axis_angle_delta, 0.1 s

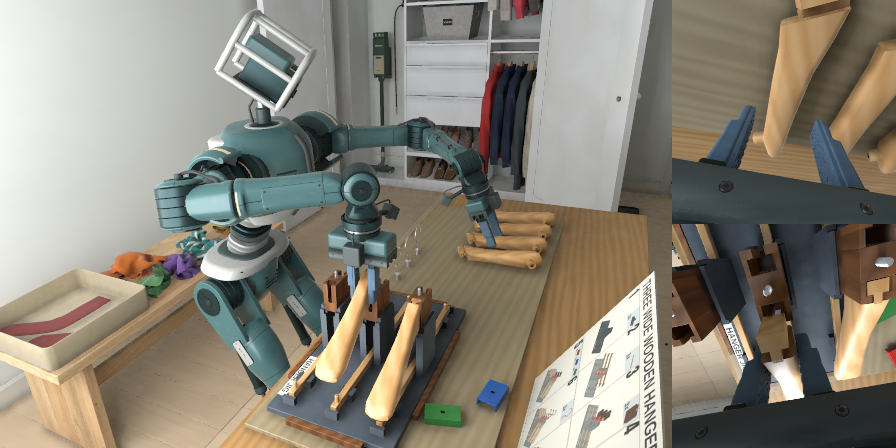R 474 -355 186, 0 0 -100, 100 1 0, 24. L 588 187 84, 37 3 -93, 0 100 4, 54. Base. Camera 837 -1083 678, -45 80 -40, 88 47 -6

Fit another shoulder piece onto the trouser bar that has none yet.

right position: 0.0 0.1 -0.2; rotation: -1.00 -0.06 -0.03 0.2; gripper: 0.0
left position: 0.0 -0.1 0.0; rotation: 0.90 -0.43 0.00 0.5
